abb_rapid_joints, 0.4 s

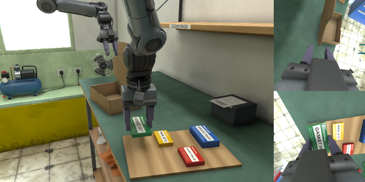R joints -26 60 -35 100 -27 -31 13, 150 -366 77, 4 9 -99, 92 -40 0, 57. L joints 10 36 -25 91 -80 -18 12, 352 171 210, -10 -57 -81, -99 5 9, 41. Torso joints 704. Base. Camera -169 -836 378, 53 79 -32, 83 -56 -1
T_ROB_R: MoveAbsJ [-25.7,59.6,-35.4,100.2,-26.5,-30.5,13.5], vmax, fine, tool0;
T_ROB_R: g_MoveTo 56.6;
T_ROB_L: MoveAbsJ [10.1,35.8,-25.1,90.7,-80.0,-17.6,12.1], vmax, fine, tool0;
T_ROB_L: g_MoveTo 41.1;
Set_torso [703.9];
Set_base [0.0,0.0,0.0];

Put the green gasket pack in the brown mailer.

T_ROB_R: MoveAbsJ [-14.8,51.7,-38.3,104.5,-39.6,-42.5,12.9], vmax, fine, tool0;
T_ROB_R: g_MoveTo 53.8;
Set_base [0.0,0.1,0.0];
